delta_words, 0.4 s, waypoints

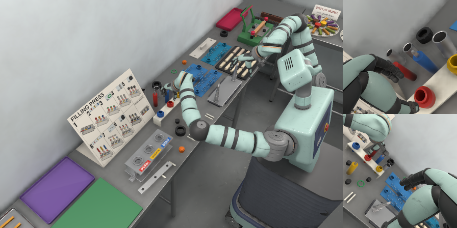R 323 836 1013, 0 100 0, -80 0 60, 81, tips 13 -10 103, 18 89 104, 3 90 105. L -9 1061 1076, 0 100 0, 81 0 -59, 47, tips 13 -11 105, 18 -70 106, 4 -72 105. Base. Camera 1181, 0 75 67, 100 0 0

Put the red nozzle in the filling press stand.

R right 0 L down 4 open 2t500503500i500500500m500501500
